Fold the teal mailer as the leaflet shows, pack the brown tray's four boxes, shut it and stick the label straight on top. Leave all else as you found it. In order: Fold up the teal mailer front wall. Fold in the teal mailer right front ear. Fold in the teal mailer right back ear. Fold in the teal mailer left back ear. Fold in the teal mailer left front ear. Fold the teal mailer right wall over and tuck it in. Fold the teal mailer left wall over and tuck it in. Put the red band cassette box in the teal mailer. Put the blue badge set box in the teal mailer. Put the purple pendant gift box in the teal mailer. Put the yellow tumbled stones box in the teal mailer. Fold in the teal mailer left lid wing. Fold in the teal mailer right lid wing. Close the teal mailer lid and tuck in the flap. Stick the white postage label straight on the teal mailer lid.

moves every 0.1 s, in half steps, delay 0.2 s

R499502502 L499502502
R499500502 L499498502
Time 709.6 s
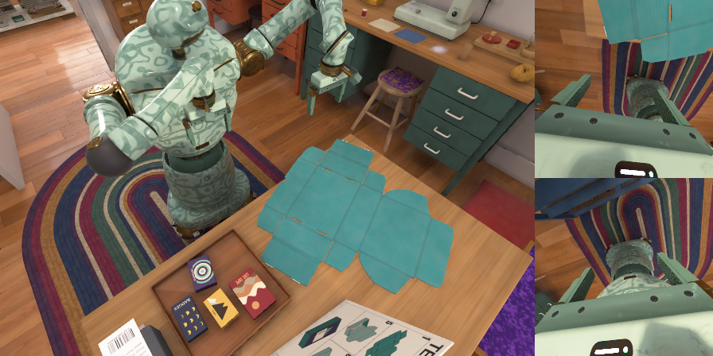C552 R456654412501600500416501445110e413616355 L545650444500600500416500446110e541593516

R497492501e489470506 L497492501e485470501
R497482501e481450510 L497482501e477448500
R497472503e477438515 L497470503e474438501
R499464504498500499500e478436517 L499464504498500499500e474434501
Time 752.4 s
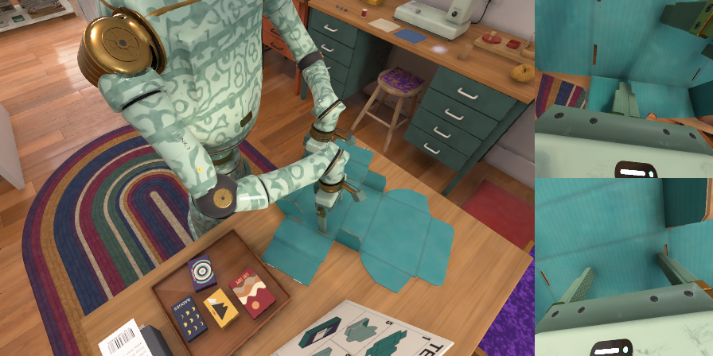C552 R546684360515598489450499414110e474623334 L535677397490598482451479416000e535633479

L501504498
hold
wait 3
L512470496
L523436491501500498500
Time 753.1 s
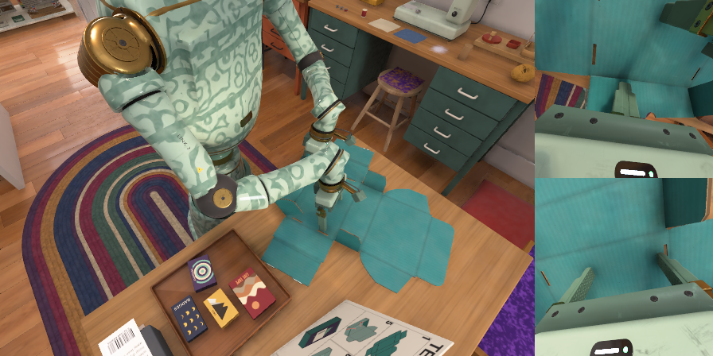C552 R546684360515598489450499414110e474623334 L535677397490598482451479416000e535633479

L538424495504498491500
L550434504505498481500
L565456508506498474500
L577482506506498472500
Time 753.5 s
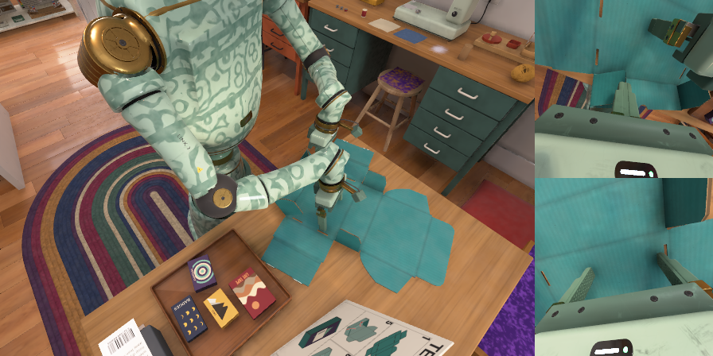C552 R546684360515598489450499414110e474623334 L541664397495598483450483415000e544627477

L585508502505498470500
L584524500504498472500e503500499
L556520500503498482500
hold
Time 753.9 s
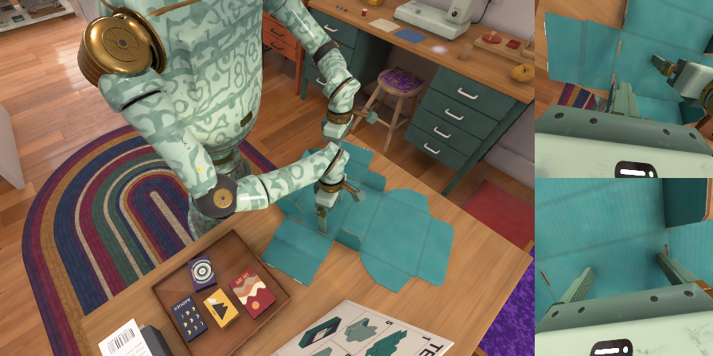C552 R546684360515598489450499414110e474623334 L556661399516598487449497414000e547624476

hold
L501506498
L500510500498500499540
L490520505495500492540
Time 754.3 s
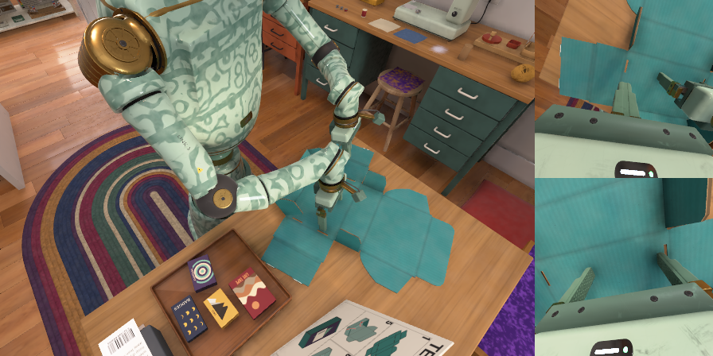C552 R546684360515598489450499414110e474623334 L561662399521597488450500413000e547624476

L478532513490500486540
L472538517489500483540
L472540517489500483540
L475542516489500483540
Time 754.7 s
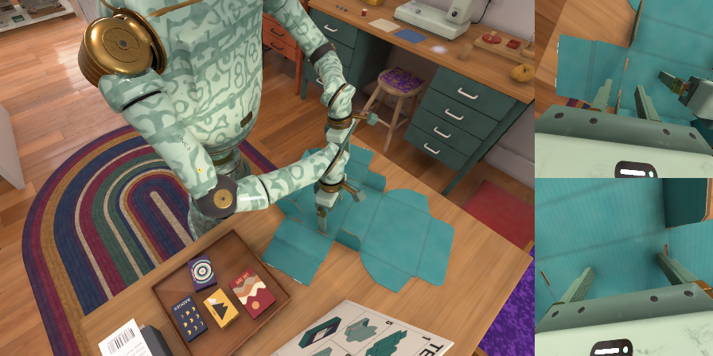C552 R546684360515598489450499414110e474623334 L557666401528595484450500413054e542628482

L477546515490500486530
L488550508493500491500
L503550499
L523534485499500497500
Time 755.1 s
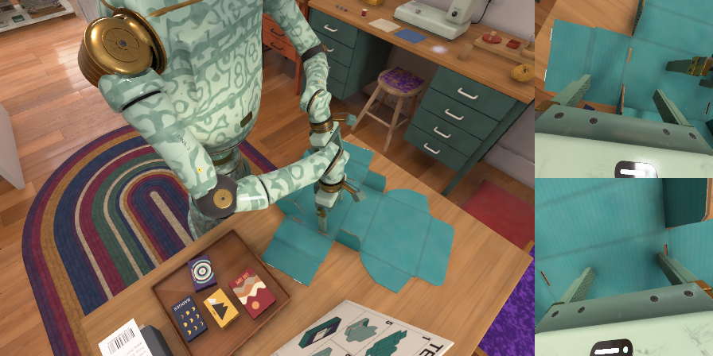C552 R546684360515598489450499414110e474623334 L552675404538590478450500413110e537630488

L540516475499500497500
L548508469498502495500
L547512473498502495500
L538518478498500495500
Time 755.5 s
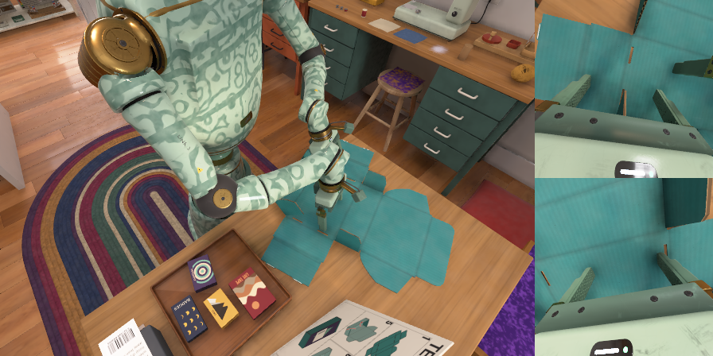C552 R546684360515598489450499414110e474623334 L557680401541588477450500413110e538630485

L529520485497500497500
L516516491
hold
hold
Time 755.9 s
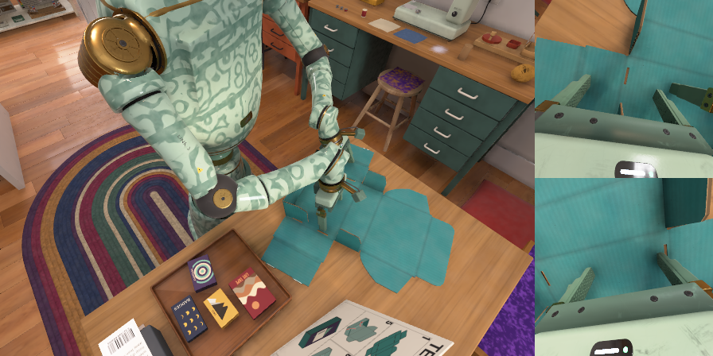C552 R547684360515598489450499414110e474623334 L564681397543587475450500414110e540629482

hold
R504494495503500499460 L500512500
R513470488503500499460 L500514500
R536466467503500499460 L499516502
R557480447502498501460 L496514505
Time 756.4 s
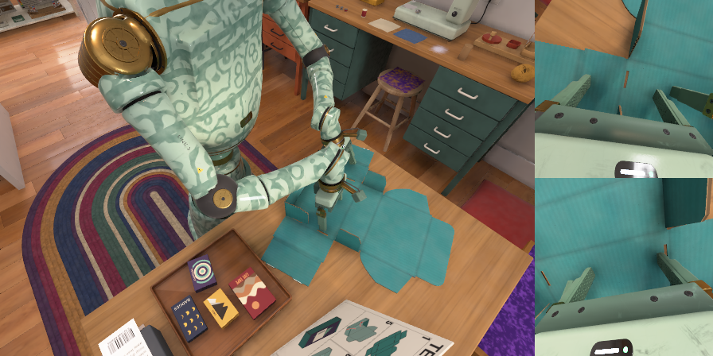C552 R547683359515598490450499414087e474622333 L565682396543587475450500414110e540630482

R572494435503500503460 L497514503e503496503
R576500430503500503466 L497516503
R571502433503500503500 L497518501
R564502434503500503500 L497520501
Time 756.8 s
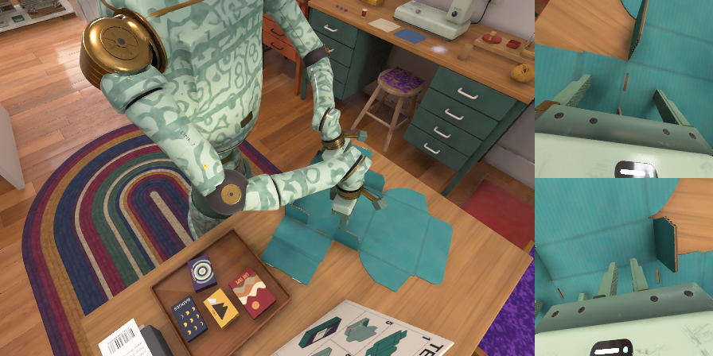C552 R559679348513599492450500414009e484615336 L565682396543587475450500414110e540629482

R533502431503500503500
R488504420502500505500
R470504433
R482504468
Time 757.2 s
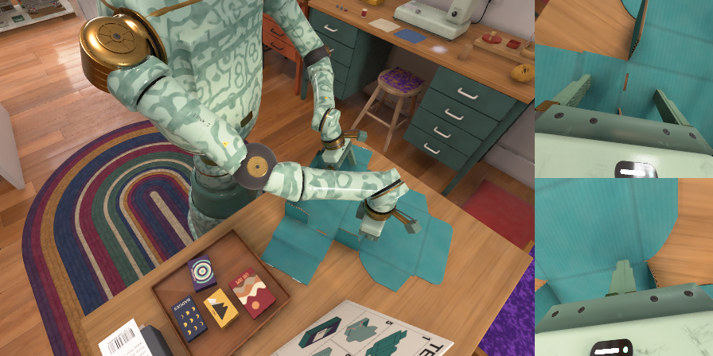C552 R568678334509599495450500413000e492607339 L565683396543587475450500414110e540629481

hold
hold
R503504499
hold
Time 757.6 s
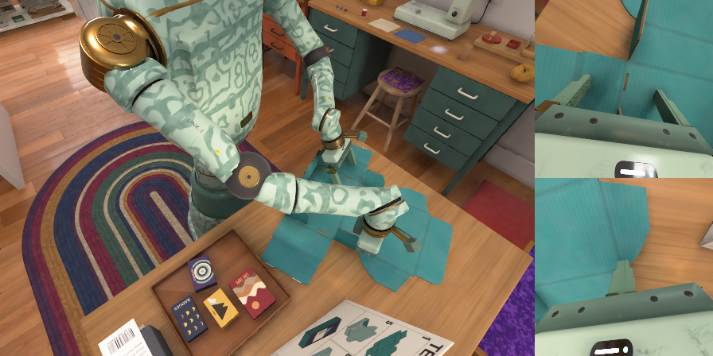C552 R565678328509600495450500413000e490608336 L565683396543587475450500414110e540629481

hold
hold
R503504497
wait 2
R502504501
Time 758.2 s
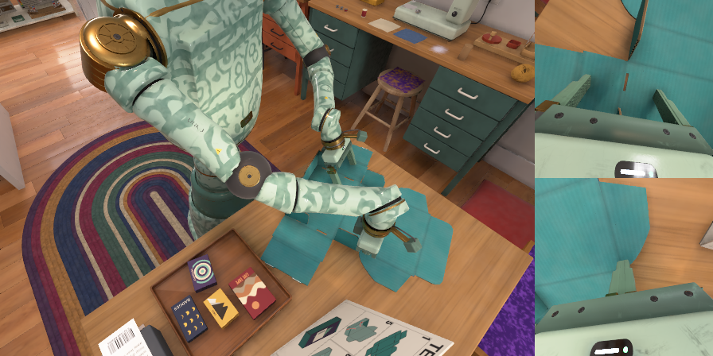C552 R565679327509600495450500414000e490608336 L565683396543587475450500414110e540629482

R493504506503500503500
R483500511504498506500
R478488513502498505500e479504471
R478476513
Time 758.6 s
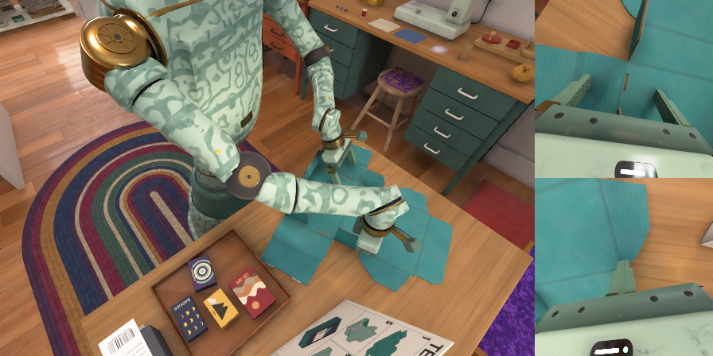C552 R563678329507600496450500413000e489608335 L565683396543587475450500414110e540629482

R475470514
R472472517
R469476518500500500500 L499520504
R469480518499500497500
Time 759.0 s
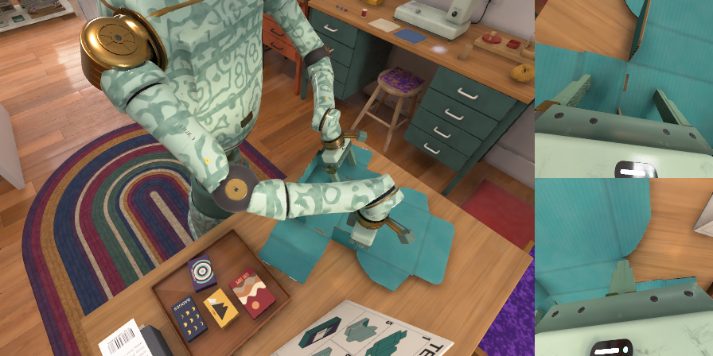C552 R558671331507600496451500413000e483610328 L565682396543587475449500414110e540629482

R467484519496500494500
R464488522494500489500
R461494524494500489500
R460500525495500490500
